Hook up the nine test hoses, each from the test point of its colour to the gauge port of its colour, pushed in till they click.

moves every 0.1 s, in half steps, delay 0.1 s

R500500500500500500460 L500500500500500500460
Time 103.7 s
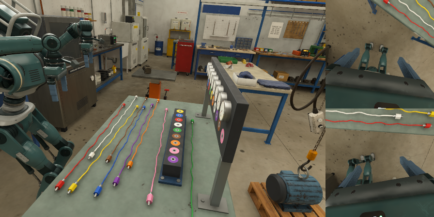C525 R397587439500600500516500401110e332539401 L393575537499600500515500401110e351531598

R497504505504510500460 L496504502495494504460
R495508513511524504460 L493508508489484512460
R493514524521544507460 L489512512478470522460
R490516533530562512460 L484516516470458531460
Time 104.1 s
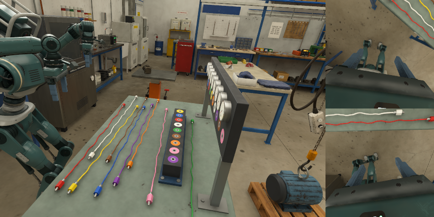C525 R396588442498600508498508400077e332541400 L392577539492599492526494404082e352534603

R489516540534572517460 L480516519466452538460
R492514539536574521464 L483510518465450540460
R494510538536574525500 L487504515466450543500e489538560
R496504539537574528500 L488502514468450544500e484536556
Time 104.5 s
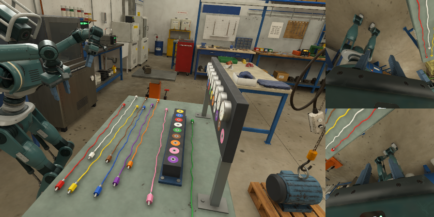C525 R394591449495595532452526416045e330545397 L389579542474590465558485420050e352541613

R497500537538570531500 L489498515470452545500e483538555
R500498537540568535500 L494494515471454546500
R502496536543564538500e485538482 L498490515471454546500
R504494537543562541500e483546481 L500490516472454549500
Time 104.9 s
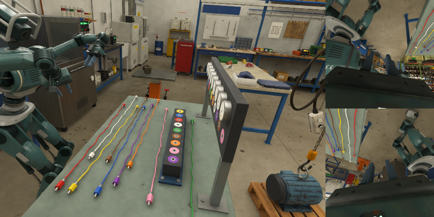C525 R394591457498580559412527460032e327553393 L387578545465569437585495448033e348549625

R507490536545556542500e485550482 L501488519471456550500
R510486535549554544500e483544486 L505488519471456550500
R514484536553550544500e480526491 L509486521471458550500
R518480538556544543500e482512495 L510486522473460551500
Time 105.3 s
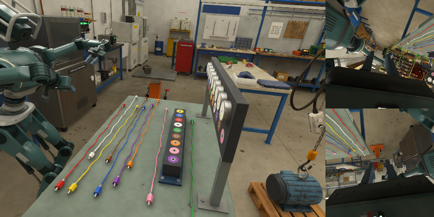C525 R395589465506556583400502506032e324562390 L388576549470541414595522477033e342557635

R521476540558540544500 L512486523472460553500
R527472541559536545500 L514488524471462555500
R532468544563534547500 L513490526471464555500
R536466546562530549500 L514490524473464556500e454522529
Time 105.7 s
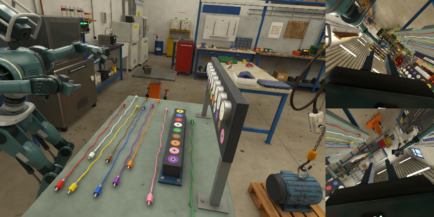C525 R401582474522516596414456527032e322568389 L391573554489509401580560497033e331567645

R538466550561526551500 L512492523473466556500e450518527
R544466553558524556500 L512494523472466558500e452520523
R547470555551520559500 L511498520472468558500e448520523
R546472556548516562500 L512498516473468559500
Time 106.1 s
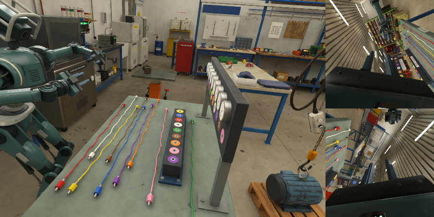C525 R409576484537491593440421516032e327577388 L393572559512492401553585499033e323569649

R540476551541514561500 L509498512475470555500
R534482545532512557500 L508500509477474552500
R529488542525510553500 L508502507479476548500
R526494535521508549500 L509502505483478546500
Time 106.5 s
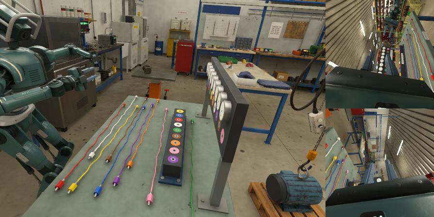C525 R417572494551485585480402495032e338590392 L395572561537485408517598491033e313573653

R521498528518508545500 L509502505486478540500
R519498527517508547500 L509502505486478540500
R521502528519512555500 L512502507483474546500
R521506528522516566500 L517504510479470553500
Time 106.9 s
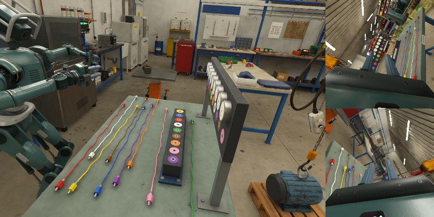C525 R422572501560493579514403481032e346584395 L397572562556490418488597480033e308574654

R518512524524520571500 L520508514479468557500
R514516520525526574500 L522512517480466560500
R510520510524532576500 L524512523478464559500
R506518501525538574500 L524512527476464558500
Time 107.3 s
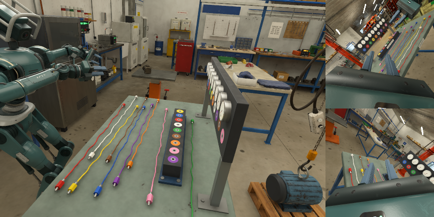C525 R426575505572518567558432455032e356577401 L402574566577509437454577456033e307575654

R500516488525544569500 L523510529475462555500
R494516478522550566500e531474527 L518510529475462555500
R488516468521556560500e526468527 L512508528474462557500e532484493
R483510458520562553500 L504508525474462557500e534482489
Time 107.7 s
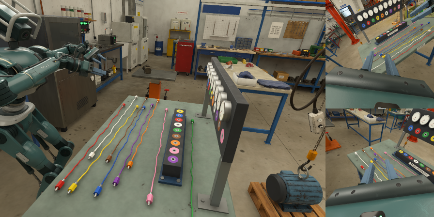C525 R425578502577542548562468429032e361573405 L406576571583530453445549433033e311573653

R474506448522570547500 L495508520474462557500e532474488
R471498442519572539500 L487502515475464555500
R469492445514564529500 L480502511479470548500
R474490453510554519500 L478502506485476538500
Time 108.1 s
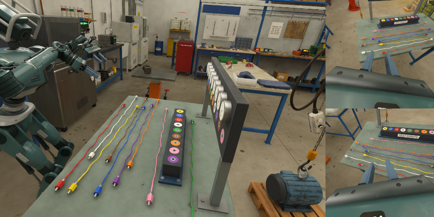C525 R419579491577562517525495403032e366567410 L404577575576556467453513413033e317568651

R482492467506538510500 L483500502491484527500
R489494480504524505500 L488500500496490516500
R494498490 L495500501498496508500
hold
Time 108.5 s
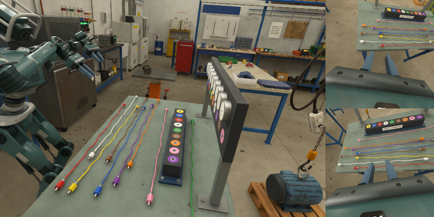C525 R415577485575567501501500400032e368563413 L400577576569567471461500408033e320564649

hold
R500500500
R500498500
R500490500e498484499 L500492500e500488500
R500476500e498470499 L500476500e500474500
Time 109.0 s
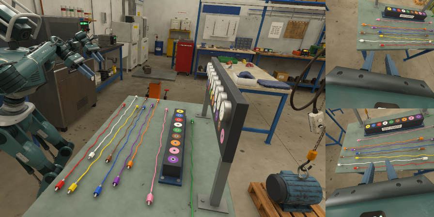C525 R415577485575567500501500400032e368563413 L400577576568567471461500408033e320564649

R500462500e500458500 L500460500e500460500
R500452500e501452503 L500450500e501452498
R500442500e501446503 L500442500e501448498
R500444500e501448503 L500444500e501450498
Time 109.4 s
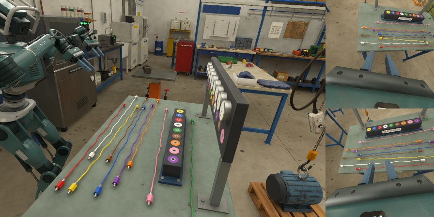C525 R415568485575567500501500400032e367555413 L401568576568567471461500408033e321556649

R500450500e501452503 L500450500e500452500
R500456500e500454500 L500454500e500454500
R500458500e500454500 L500458500e500456500
R500466500e498458499 L500466500e497458501
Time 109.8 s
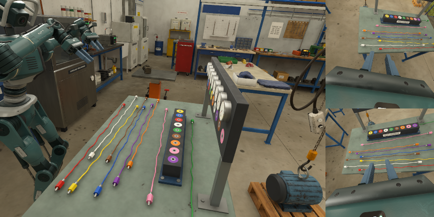C525 R415557485575567500501500400032e367544413 L401557576568567471461500408033e321546649

R500480500e500474500 L500482500e497474501
R500494500
hold
hold
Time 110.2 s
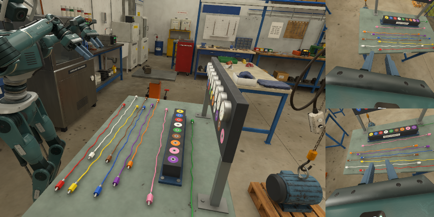C525 R415554485575567500501500400032e367539413 L401554576568567471461500408033e320540649

hold
hold
B502499499
B508496497
B515491493
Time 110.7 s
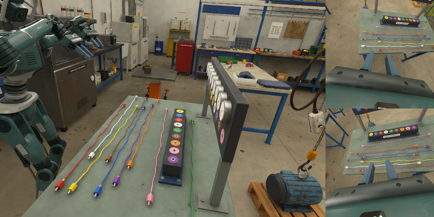C525 R416553484575566500500500400032e367539413 L401553576568567471461500408033e321540649

B523486490
B531481486
B538477483
B544474481
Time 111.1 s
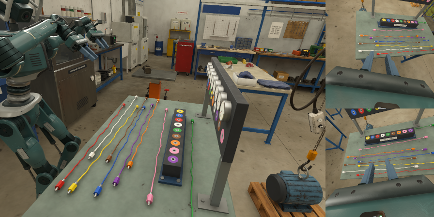C525 R426553475575566498497500400032e374539407 L414553567567567469458500409033e334540644

B548471479
B552468476
B556466475
B559464474
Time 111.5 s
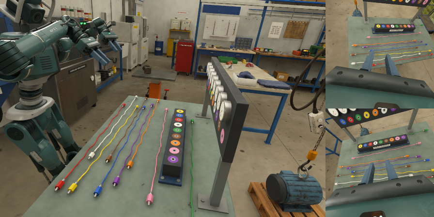C525 R448553454574566492490500401032e393539388 L443553546565567464451500413033e372540628

B561463473
B561463472
B560463473
B558464474
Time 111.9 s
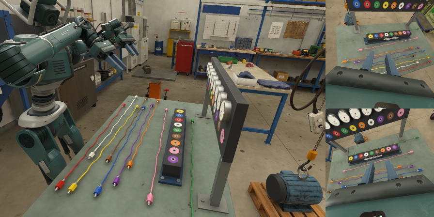C525 R468554433573567487483500402032e406539373 L470554525562567459445500416033e400540614

B556465475
B553468476
B549470478
B544474480
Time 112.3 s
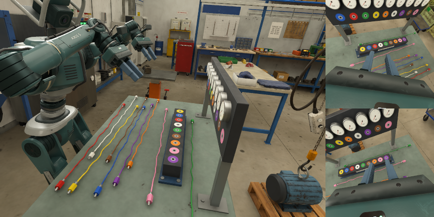C525 R486554409572567482475500403032e420539354 L495554500559567455439500421033e432540594

B538477483
B531481486
B524486489
B517491492
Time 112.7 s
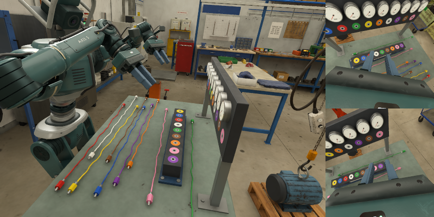C525 R498554392571567478471500404032e429539340 L511554484557567452436500424033e454540579

B509495496
hold
hold
hold
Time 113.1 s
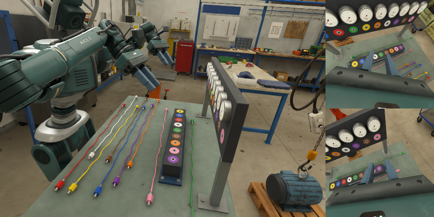C525 R500554389571567478470500405032e432539336 L514554480556567452435500424033e460540574

hold
hold
hold
hold
R514520483500508500500 L514514508508506502500
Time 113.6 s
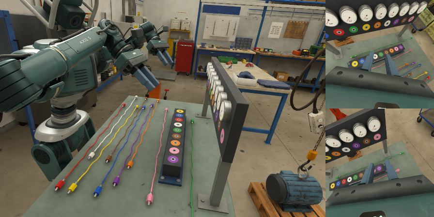C525 R499554389571567477470500405032e432539336 L513554480556567452435500424033e460540575

R533542463501520498500 L531532515518512505500
R551566444503530499500 L548550521529518510500
R559580433503538499500 L557562526535522511500
R560588424501542498500 L559572529538526510500
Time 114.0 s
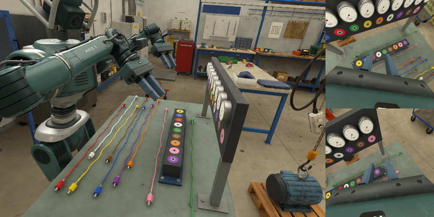C525 R505561382568566469458501409032e433543335 L519559483550574456429506430033e462541573

R557590424501544498500e523536508 L557576533539528508500
R553592424502544497500e524534511 L557580533539528508500
R550594425502546497500e530536517 L558584531539526508500
R545596425502548497500e534538522 L562584529539526508500
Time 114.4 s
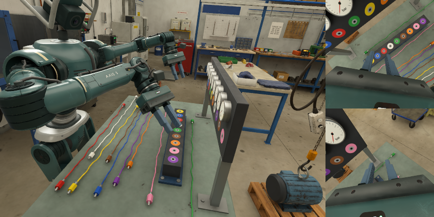C525 R517580366556566450432503427032e438550337 L531576490536588470416517449033e470543566

R542598427500548496500e539538529 L565584528538528506500
R536600426500550496500e540544535 L567586527538530506500
R530600427503550495500e539544536 L568590525540530507500
R525600429504550493500 L564598525541530509500e544526424
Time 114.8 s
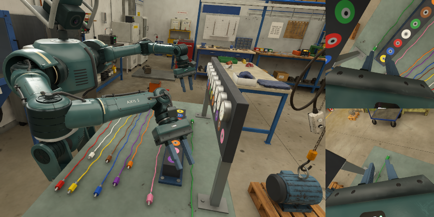C525 R527603349534565432409506460032e448561345 L547596496525596492405523477033e481547552

R518598432502550492500 L552608525539528513500e537532424
R510594439501548494500 L536614525536526514500e534540425
R503588446503542495500 L521620524531522513500
R502574457503534495500 L512608519527518513500
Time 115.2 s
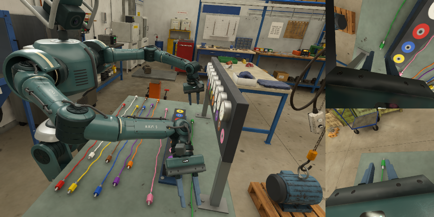C525 R530624335511565425401510494032e455571356 L556620502516598515401516503033e488556536

R499560469503526495500 L506590513522514510500
R503544483502518497500 L505564507515510506500
R503532490502512497500 L504542505510506503500
R504518498501506498500 L503522502
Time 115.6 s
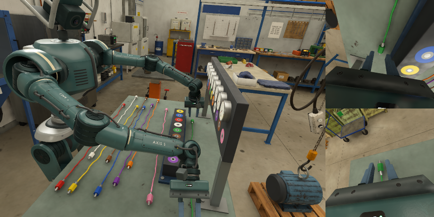C525 R530635329501566425401513511032e459576363 L558636504511596526401508513033e489563528

hold
hold
hold
hold
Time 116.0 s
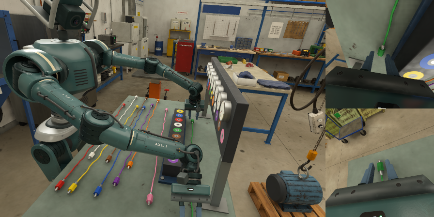C525 R531637329499566425402514513032e460577366 L558639504511595528401507514033e489565525

R505510499 L499514502
R512522500 L495526504
R511526501 L495532504499502502500
R504522500 L499526502
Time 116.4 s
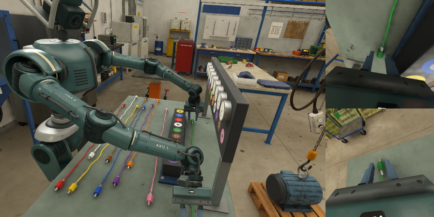C525 R533640328499566425402514514032e462579370 L557642505511595528401507515033e489566525

R500514500 L500516500500500500500
R500508500 L500508500
L500504500
hold
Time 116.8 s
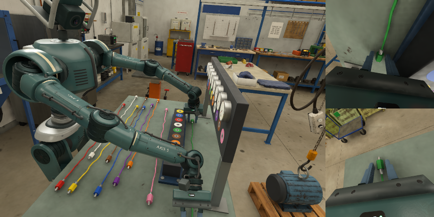C525 R533643328499566425402514514032e463581373 L557645505511595528401507515033e489569525

hold
hold
R500500500500500500468 L500500500500500500468
hold
hold
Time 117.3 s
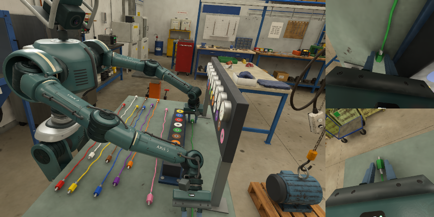C525 R533643328499566425402514513023e463581374 L557645505511595528401507515024e489569524

hold
R501496503 L501496498
R504476514501496498500 L500476493498496496500e499478513
R508450530503490499500 L499454486493492492500e501462526
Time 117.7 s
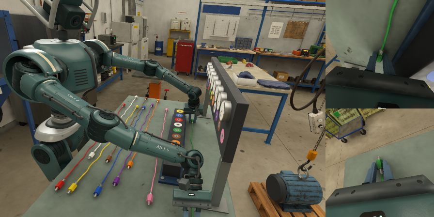C525 R533641330500567425402514512019e462580371 L557644505511596527401508514019e489567525

R513434563505482499500 L497440473484484484500
R520430594508474498500 L494440462476476477500
R527432610509470496500e498464480 L491448456473474475500
R528436615509470496500e506464497 L488460452471474474500
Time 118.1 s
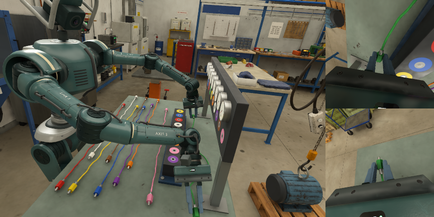C525 R536628344512569429401516498019e460574363 L557633498521596518402521499019e488561533

R532442617509470496500e512472511 L485466450471472474500
R531444619510470494500e517474519 L481472452472472477500
R531440619510470494500 L480474454472474477500
R529440618510468494500 L477478455472474477500
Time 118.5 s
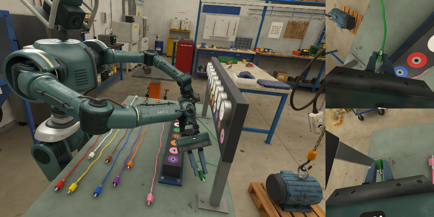C525 R543616369529573439404520478019e462568364 L553626488536593504410536475019e486557541

R526440619512468495500 L478478458471474479500
R521440620513468494500e516470528 L480480459471474479500
R516442622513468494500 L480480459469474478500
R515444624513468494500 L479480456469474478500
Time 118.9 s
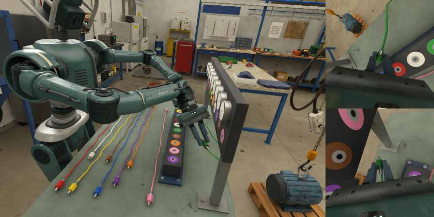C525 R548603394545576454413527459019e465562370 L548621479552585493424542451019e484558546

R515452626514468492500 L473484455471474479500
R515464631514468492500e515486546 L466492451471476479500
R516478633512468491500 L458500448470478480500
R517488636509466489500 L452506447470480480500
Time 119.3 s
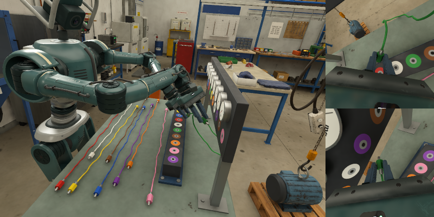C525 R551594421558577473426536443018e469559379 L542618469566573486441540429019e483562547

R517498636508466486500 L449508448471482481500
R517502636508466486500e509508565 L448504445470482480500e505544466
R512500636507466483500e507504564 L454494451468480479500e505542464
R508492636506464481500e505504560 L463484456466480476500e502544464
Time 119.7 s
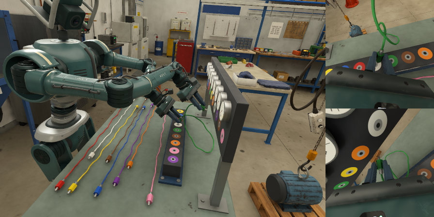C525 R555593450569572493446545429018e472560393 L531619458578560481457529414019e484571543

R499480626505464480500e502502552 L479468467464478475500
R493470613503464479500e501500542 L494456478464478475500
R492466590504468481500e500498528 L505456487467480477500
R496468567504474484500e501496519 L510466494472484480500
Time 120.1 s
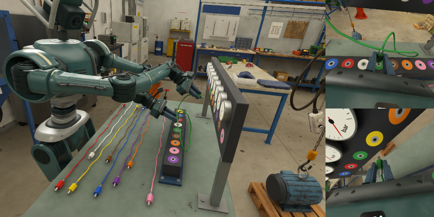C525 R555588476578561515473553420018e472560404 L528612451590540482476511404019e484579536

R508476539501482489500 L512484500480488486500
R513484521500488493500 L507498500487492490500
R509494508502494497500 L504504500
R503498502 L502504501498498499500
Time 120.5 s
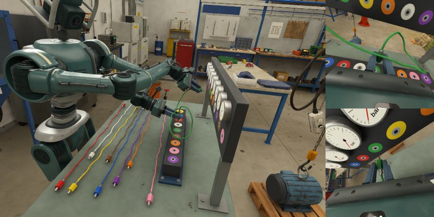C525 R556584484579555525487556418018e472559407 L529609451595529485484500401019e484582534

R501500498
hold
R501500498500498500500 L500502500
R510496499500496500500 L502516501501500498500
